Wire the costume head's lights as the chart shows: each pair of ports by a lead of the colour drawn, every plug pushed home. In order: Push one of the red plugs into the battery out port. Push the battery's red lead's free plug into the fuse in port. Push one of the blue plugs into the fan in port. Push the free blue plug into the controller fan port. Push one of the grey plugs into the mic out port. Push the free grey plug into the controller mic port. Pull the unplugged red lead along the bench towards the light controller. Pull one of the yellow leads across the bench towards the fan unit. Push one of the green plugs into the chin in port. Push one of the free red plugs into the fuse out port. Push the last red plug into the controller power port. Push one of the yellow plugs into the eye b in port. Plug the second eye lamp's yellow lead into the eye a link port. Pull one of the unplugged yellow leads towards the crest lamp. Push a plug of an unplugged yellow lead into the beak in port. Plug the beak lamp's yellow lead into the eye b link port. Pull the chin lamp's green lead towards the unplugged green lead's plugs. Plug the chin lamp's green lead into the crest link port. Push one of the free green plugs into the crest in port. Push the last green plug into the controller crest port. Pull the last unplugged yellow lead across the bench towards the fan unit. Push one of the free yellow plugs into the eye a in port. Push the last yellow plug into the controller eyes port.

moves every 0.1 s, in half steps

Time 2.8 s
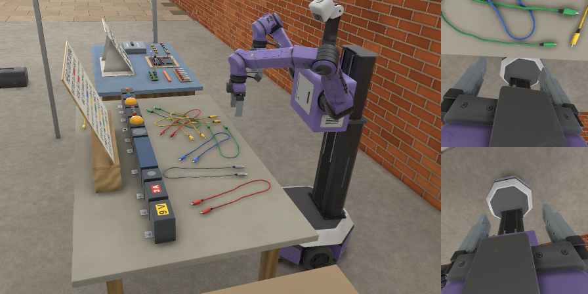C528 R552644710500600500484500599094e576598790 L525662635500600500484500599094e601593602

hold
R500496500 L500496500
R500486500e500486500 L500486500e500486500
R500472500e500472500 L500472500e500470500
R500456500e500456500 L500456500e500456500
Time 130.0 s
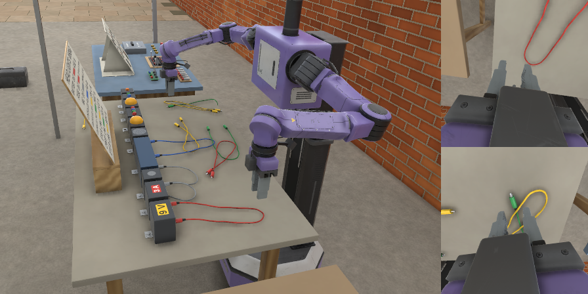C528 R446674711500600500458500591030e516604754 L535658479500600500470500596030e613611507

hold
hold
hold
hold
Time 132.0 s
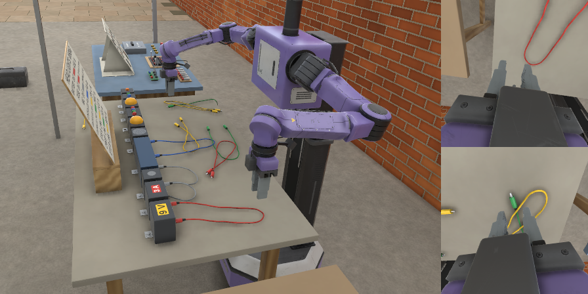C528 R446675711500600500458500591030e516604754 L535658479500600500470500596030e613611507

R493538485500484500500e487524489
R492560479500480500500e481538484
R491572482500482500500
R493568485500486500500
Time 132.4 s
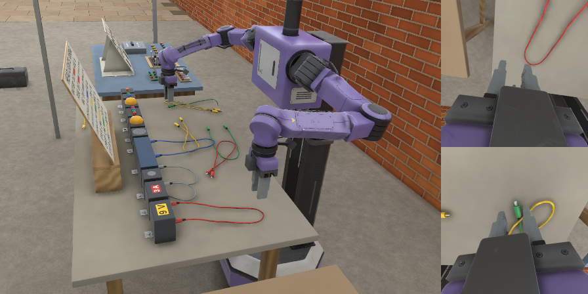C528 R445683708500600500449500586030e514610752 L535658479500600500470500596030e613611507

R498552492
R501532497
R503516501
R509508506
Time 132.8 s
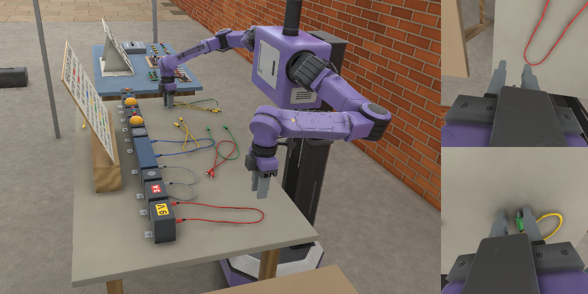C528 R444690707500600500446500584030e512612751 L535658479500600500470500596030e613611507

R516502511
R520500514
R520500514
R515500510
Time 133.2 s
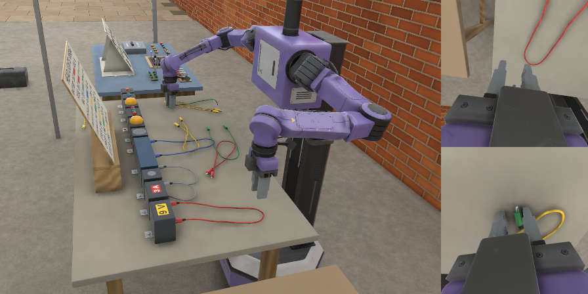C528 R447691709500600500446500584030e514610753 L535658479500600500470500596030e613611507

hold
R504500502
R501500502
hold
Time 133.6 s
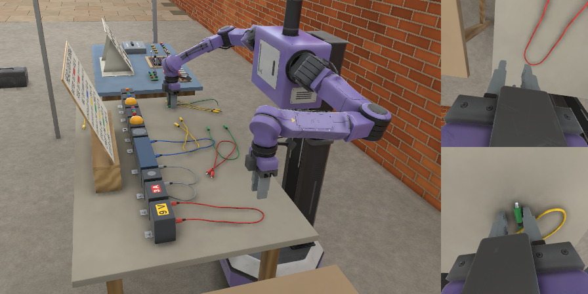C528 R448691710500600500446500584030e515609753 L535658479500600500470500596030e613611507

R500500500500500500470
hold
hold
hold
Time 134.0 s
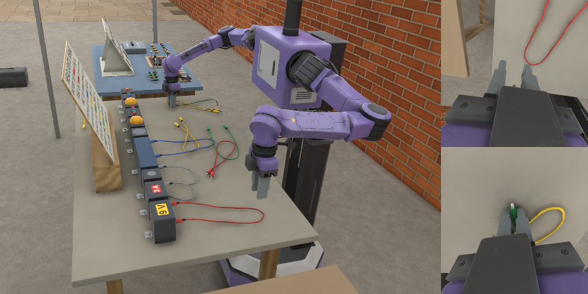C528 R448691710500600500446500584011e515609753 L535658479500600500470500596030e613611507

hold
hold
hold
hold
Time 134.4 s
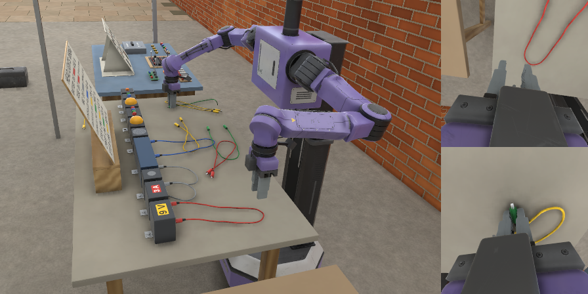C528 R448691710500600500446500584011e515609753 L535658479500600500470500596030e613611507

hold
hold
hold
hold
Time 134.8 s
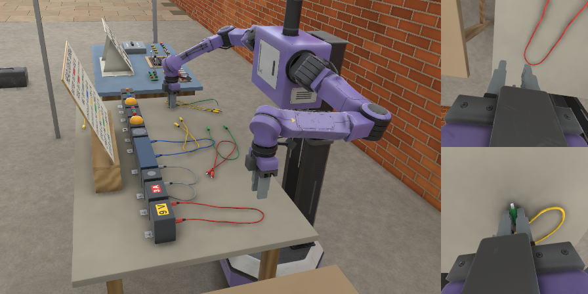C528 R448691710500600500446500584011e515609753 L535658479500600500470500596030e613611507

hold
hold
hold
hold
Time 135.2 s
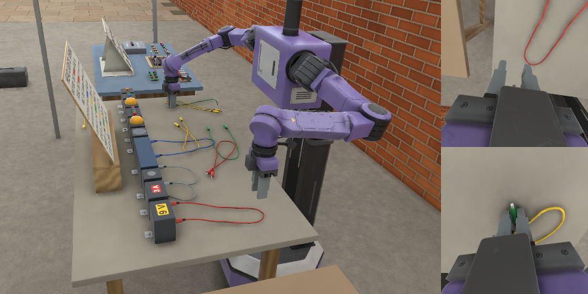C528 R448691710500600500446500584011e515609753 L535658479500600500470500596030e613611507

hold
hold
hold
hold
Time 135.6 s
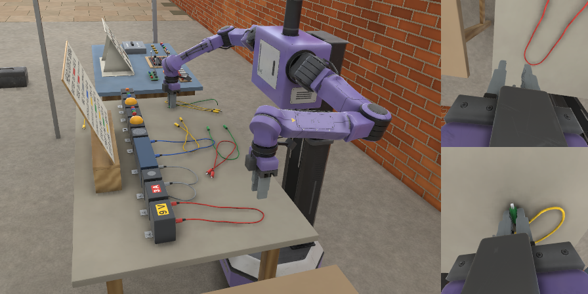C528 R448691710500600500446500584011e515609753 L535658479500600500470500596030e613611507

hold
hold
hold
R500474500
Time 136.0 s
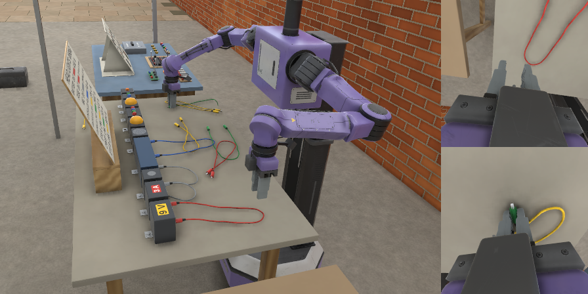C528 R448691710500600500446500584011e515609753 L535658479500600500470500596030e613611507

R497448499
R484420493501504502500
R466414483500510500500
R433432466500520500500
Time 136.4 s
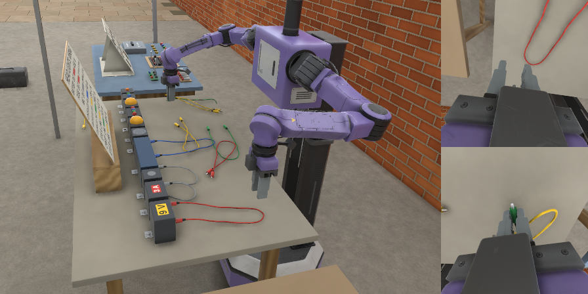C528 R446680709499600500448500586011e515607754 L535658479500600500470500596030e613611507

R403462452499526498500e427552441
R386490443500530500500
R384508444500530500500
R399524454501524502500
